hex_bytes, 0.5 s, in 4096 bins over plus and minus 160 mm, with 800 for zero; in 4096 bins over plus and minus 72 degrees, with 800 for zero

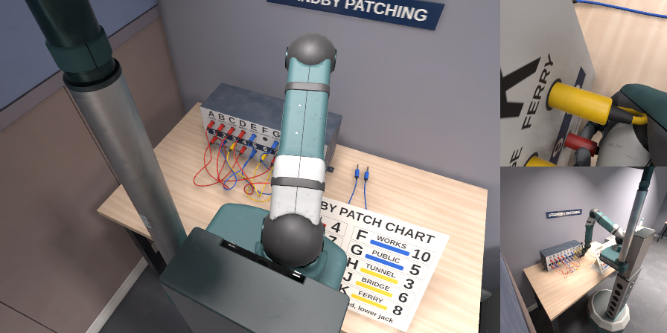R 117 911 763, -33 55 77, 57 77 -30, 1, tips 15 34 105, 18 57 109, 7 45 63. Base. Camera 963, -3 76 65, 100 5 0

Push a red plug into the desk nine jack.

7928017B9800800800FFF7E36D78A57B99678B28007F487F8068007FF
